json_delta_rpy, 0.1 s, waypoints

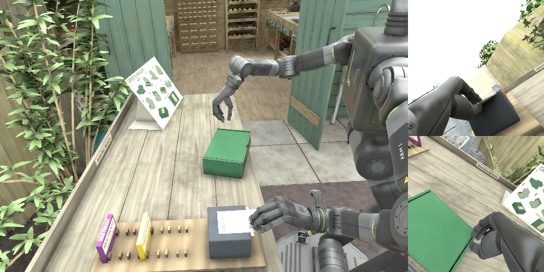R 502 -93 994, -22 6 -97, 96 20 -21, 10, tips 15 34 124, 21 59 125, 4 59 125, -12 60 122, -27 62 109. L 308 391 950, 84 26 -47, -45 -13 -88, 0, tips 15 -40 124, 21 -52 126, 4 -53 126, -12 -51 122, -28 -49 109. Base. Camera 264 904 1519, 28 -81 -51, -96 -29 -5

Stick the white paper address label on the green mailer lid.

{"right": {"position": {"x": -0.2, "y": 0.8, "z": 0.0}, "rotation": {"roll": 0.1, "pitch": -0.1, "yaw": 0.1}, "thumb": {"thumb_x": 0.0, "thumb_y": -0.7, "thumb_z": 0.1}, "index": {"index_x": 0.0, "index_y": 0.0, "index_z": 0.3}, "middle": {"middle_x": 0.1, "middle_y": -0.2, "middle_z": 0.3}, "ring": {"ring_x": 0.0, "ring_y": -0.1, "ring_z": 0.0}, "little": {"little_x": -0.1, "little_y": -0.1, "little_z": 0.0}}, "left": {"position": {"x": 0.1, "y": 0.2, "z": -3.4}, "rotation": {"roll": 0.0, "pitch": 0.7, "yaw": 0.1}, "thumb": {"thumb_x": 1.8, "thumb_y": -13.9, "thumb_z": -5.2}, "index": {"index_x": -0.8, "index_y": 8.4, "index_z": -3.6}, "middle": {"middle_x": 0.2, "middle_y": 4.2, "middle_z": -1.9}, "ring": {"ring_x": 0.4, "ring_y": 2.5, "ring_z": -1.1}, "little": {"little_x": 0.1, "little_y": 0.1, "little_z": 0.0}}, "base": {"forward": 0.4, "left": 0.5, "turn_left": 0.0}}
